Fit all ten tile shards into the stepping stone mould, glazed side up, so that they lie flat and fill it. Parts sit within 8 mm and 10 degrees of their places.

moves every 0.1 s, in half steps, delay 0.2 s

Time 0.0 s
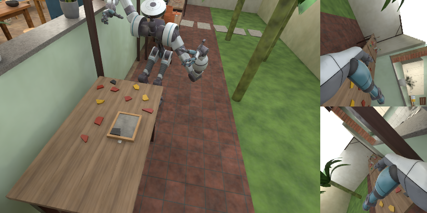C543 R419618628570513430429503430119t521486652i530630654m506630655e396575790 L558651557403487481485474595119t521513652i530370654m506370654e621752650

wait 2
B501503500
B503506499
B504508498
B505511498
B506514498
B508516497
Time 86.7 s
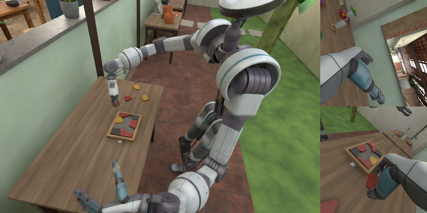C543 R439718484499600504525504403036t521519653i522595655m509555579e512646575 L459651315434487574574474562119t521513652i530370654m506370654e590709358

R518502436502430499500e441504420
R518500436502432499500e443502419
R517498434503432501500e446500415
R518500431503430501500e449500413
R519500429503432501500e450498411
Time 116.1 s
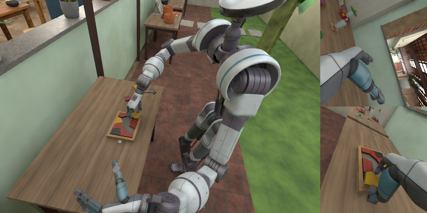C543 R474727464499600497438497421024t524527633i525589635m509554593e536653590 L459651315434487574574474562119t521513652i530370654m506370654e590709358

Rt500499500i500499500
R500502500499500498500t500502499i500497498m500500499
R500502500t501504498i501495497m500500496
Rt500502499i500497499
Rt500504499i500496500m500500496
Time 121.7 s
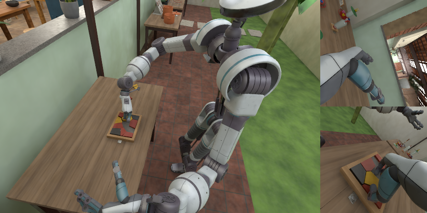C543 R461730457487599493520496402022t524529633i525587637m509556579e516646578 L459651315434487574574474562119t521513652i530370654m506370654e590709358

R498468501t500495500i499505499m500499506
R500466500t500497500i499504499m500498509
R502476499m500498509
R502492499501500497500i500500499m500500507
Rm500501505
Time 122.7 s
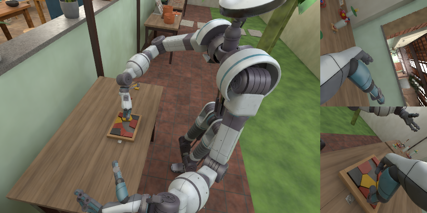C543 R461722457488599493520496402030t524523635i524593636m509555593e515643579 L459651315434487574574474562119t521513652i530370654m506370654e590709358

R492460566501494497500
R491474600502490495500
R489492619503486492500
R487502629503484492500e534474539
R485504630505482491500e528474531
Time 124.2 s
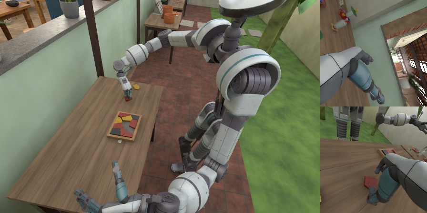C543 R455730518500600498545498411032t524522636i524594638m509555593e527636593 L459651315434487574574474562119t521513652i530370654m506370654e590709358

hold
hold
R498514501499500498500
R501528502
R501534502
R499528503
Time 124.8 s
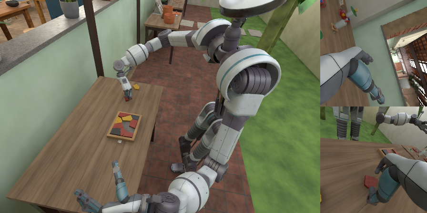C543 R454732518501600498545498411032t524522636i524594638m509555593e527637592 L459651315434487574574474562119t521513652i530370654m506370654e590709358

R501516502
hold
R500500500
hold
Rt501502497i501498497
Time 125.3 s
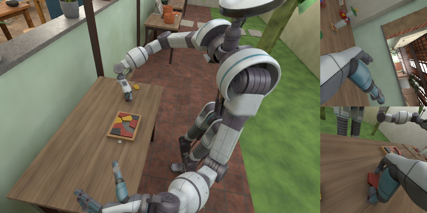C543 R455737519501600498545498411032t524522636i524594638m509555593e526639591 L459651315434487574574474562119t521513652i530370654m506370654e590709358

R500500500501498497500t500506497i501495497
Ri501495498
R499500498500500500500i501496500
R500500500499502503500t500498501i500499499
R500500500t501502500i501496498m500500498
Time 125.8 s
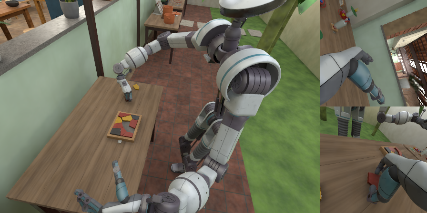C543 R455737519502600498546498411026t524526634i525590635m509555593e526639591 L459651315434487574574474562119t521513652i530370654m506370654e590709358

R500500500502500499500t501506499i501493497m500499496
Rt501508499i501492498
Rt501510497i501490498m500500496
Rm500500496
Rm500500496
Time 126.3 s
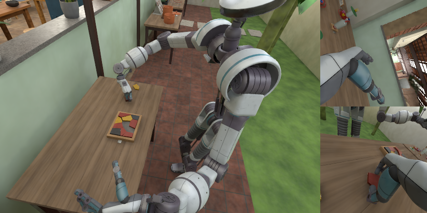C543 R454737519502600499545498411026t524526634i525589635m509554588e526639591 L459651315434487574574474562119t521513652i530370654m506370654e590709358

Rm500500496
R500500500m500500496
R500496500
R500492500m500500497
R498488501
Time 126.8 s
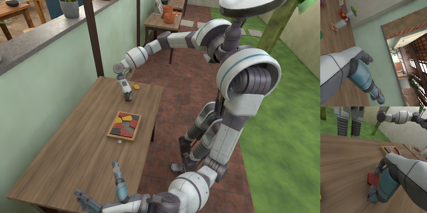C543 R455737519502600499545498411026t525526634i525589635m509554582e526639591 L459651315434487574574474562119t521513652i530370654m506370654e590709358

R498488501t500509497m500501498e497488504
R500490500
R500494500
R500496500
hold
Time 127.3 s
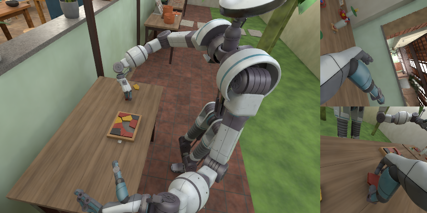C543 R454734519502600499545498411026t525526634i525589635m509555579e526637592 L459651315434487574574474562119t521513652i530370654m506370654e590709358

hold
R499482498
R501464493500504500500
R503450470500522500500
R505452442497542499500
R507464423497556499500
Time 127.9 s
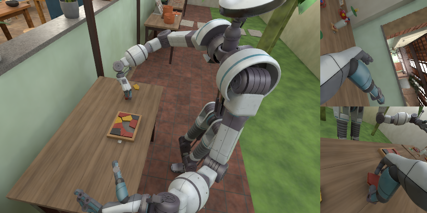C543 R454729518501600499543498410026t525526634i525589635m509555579e527634594 L459651315434487574574474562119t521513652i530370654m506370654e590709358

R507478414498562501500e520486519
R508488416498566501500e516486515
R506490421498564501500
R507492437496554502500
R507496450497542504500
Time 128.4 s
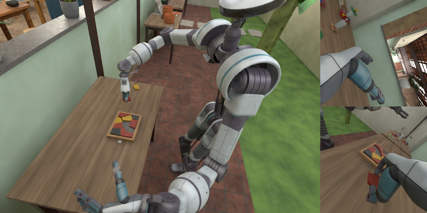C543 R456722498501600498493498400026t525526634i525589635m509555579e531631598 L459651315434487574574474562119t521513652i530370654m506370654e590709358

R506498462499534503500
R504498462498532501500
R504498462498532501500
R503498461499534503500
R503498461499534503500
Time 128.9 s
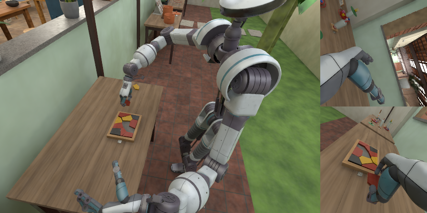C543 R457721486500600497458497409026t525526634i525589635m509555579e532632597 L459651315434487574574474562119t521513652i530370654m506370654e590709358

R505498460499534503500
R506500453501540502500
R507502441501550502500
R507502428501558502500
R507502419501564502500e478596426
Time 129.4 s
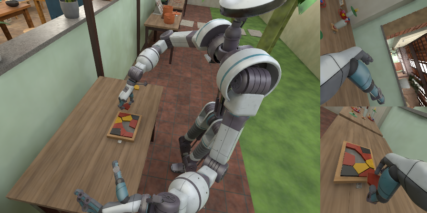C543 R458721475498600497431496427026t525526634i525589635m509555579e531643592 L459651315434487574574474562119t521513652i530370654m506370654e590709358

R507502410502566504500
R507506405502566504500
R509512413504554503500
R509522431504536503500
R506522457504520503500e486540440
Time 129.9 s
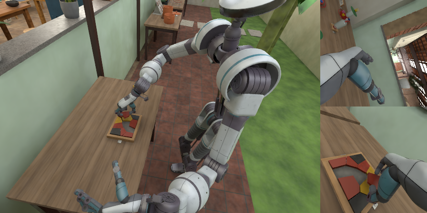C543 R460721453496600498403495475026t525526634i525589635m509555579e525669569 L459651315434487574574474562119t521513652i530370654m506370654e590709358

R503514483503508501500e491514473
hold
hold
R502502499
hold
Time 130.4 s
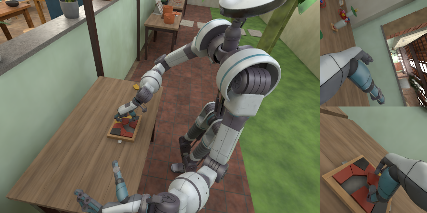C543 R460724446494600500401494488026t525526634i525589635m509555579e524674561 L459651315434487574574474562119t521513652i530370654m506370654e590709358

hold
R502502499497498499500
R502504499495496498500
R500508500
R500512500
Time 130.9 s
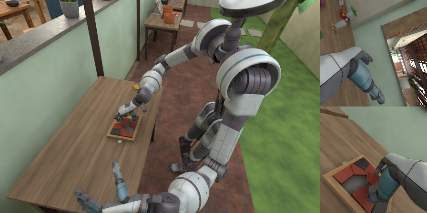C543 R461725446495600499401495487026t525526634i525589635m509555579e524674562 L459651315434487574574474562119t521513652i530370654m506370654e590709358

R500516500498500501500
R500518500
R501514502
R500512500
hold
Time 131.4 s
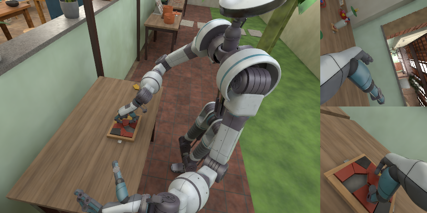C543 R461729445495600497401495486026t525526634i525589635m509555579e526675562 L459651315434487574574474562119t521513652i530370654m506370654e590709358

R501504502
hold
hold
Rt499508498i501491497m500501499
R500504500503500501500t500504499i501496499
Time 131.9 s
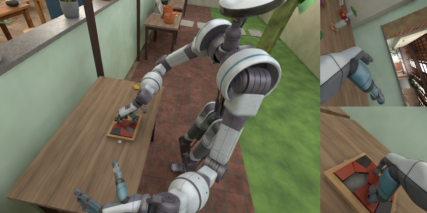C543 R461729446495600497401495486026t525526634i525589636m509555579e526675562 L459651315434487574574474562119t521513652i530370654m506370654e590709358

R499504503504500500500t500499500i501500500m500499500
R499502503503500501500i500501500m500499501
R498498501498500501500
R500492500t500498500i499502500
R500482500t500497501i500502500
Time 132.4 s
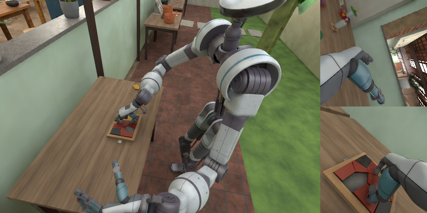C543 R461729446495600498401495486027t525525633i525590636m509555579e526675562 L459651315434487574574474562119t521513652i530370654m506370654e590709358

R500470500t499498502i499504501m500499506
R500464500i499503501m500500507e489486505
R500476500m500500508e491488504
R500490500m500500507
Rm500500506
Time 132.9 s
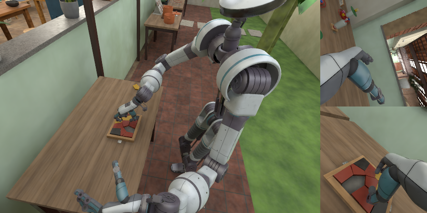C543 R461723446495600498401494486031t524523635i524594637m509554587e524673563 L459651315434487574574474562119t521513652i530370654m506370654e590709358

Ri500499500
R499494498t499498503i499501503
R500476491498500505500t498495508i498504508
R502458477498500510500t496492513i498505512
R508464443500500518500t498494511i498506511
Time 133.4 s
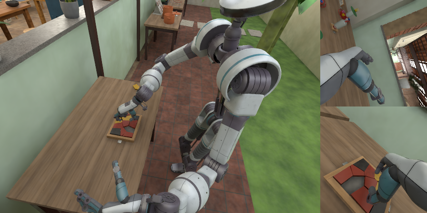C543 R461721445494600497401493486034t523520639i523596641m509554592e524673562 L459651315434487574574474562119t521513652i530370654m506370654e590709358

R510484415500502522500e483538428
R512508414499502521500t499498503e487540428
R505516437501500515500t500498501
R503516470500500509500t500497500
Rt501501499
